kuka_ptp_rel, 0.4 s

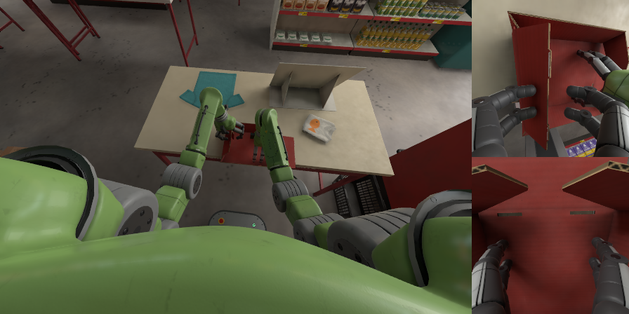R joints -17 5 29 65 137 124 -27, 509 -67 14, 0 0 -100, -100 -1 0, 126, tips 18 -74 146, 18 74 147, -18 74 146, -18 -74 147. L joints -7 -11 68 47 63 -126 145, 512 70 106, 0 -31 -95, 1 -95 31, 42, tips 18 30 131, 18 -28 130, -18 -28 130, -18 29 130. Torso joints 749. Base. Camera 91 8 773, 42 5 -91, 11 -99 0

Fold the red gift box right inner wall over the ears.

R: GRIP(117.0)
L: PTP_REL {A1 1.21, A2 -0.42, A3 -0.12, A4 0.16, A5 1.60, A6 0.56, A7 -1.29}
L: GRIP(36.3)
L: SET_thumb({thumb_x 0.0, thumb_y -8.6, thumb_z 0.1})
L: SET_middle({middle_x 0.0, middle_y -0.4, middle_z 0.8})
L: SET_ring({ring_x 0.0, ring_y -7.6, ring_z 0.0})
